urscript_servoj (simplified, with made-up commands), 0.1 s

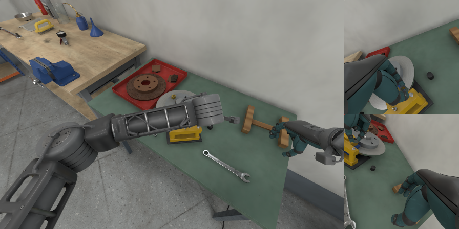R joints -8 95 14 128 77 -60 35, 468 -345 188, 0 -1 -100, 99 16 0, 51, tips 15 14 124, 23 80 125, 6 80 125, -10 40 66. L joints 82 8 -80 88 45 -89 75, 571 -87 153, 1 -1 -100, -100 2 -1, 4, tips 15 -33 124, 16 -59 125, 7 -44 63, -10 -42 56. Torso joints 287. Base. Camera 234 5 624, 61 4 -79, 7 -100 0
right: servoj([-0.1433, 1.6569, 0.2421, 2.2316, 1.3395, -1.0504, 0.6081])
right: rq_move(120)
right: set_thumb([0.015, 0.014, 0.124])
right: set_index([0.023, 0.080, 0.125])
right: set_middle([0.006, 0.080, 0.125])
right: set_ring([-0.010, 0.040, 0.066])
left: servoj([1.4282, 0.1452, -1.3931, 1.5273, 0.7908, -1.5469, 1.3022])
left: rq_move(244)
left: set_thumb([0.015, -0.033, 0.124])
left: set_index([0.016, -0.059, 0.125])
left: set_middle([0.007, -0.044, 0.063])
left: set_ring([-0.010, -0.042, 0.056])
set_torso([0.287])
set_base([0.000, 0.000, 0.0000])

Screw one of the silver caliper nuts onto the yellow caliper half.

right: servoj([-0.1427, 1.6557, 0.2419, 2.2320, 1.3391, -1.0518, 0.6077])
right: rq_move(119)
left: servoj([1.4183, 0.1456, -1.4001, 1.5265, 0.7825, -1.5393, 1.3043])
left: rq_move(255)
left: set_thumb([0.017, -0.046, 0.119])
left: set_index([0.018, -0.046, 0.121])
left: set_middle([0.006, -0.044, 0.063])
set_base([0.000, 0.000, 0.0001])
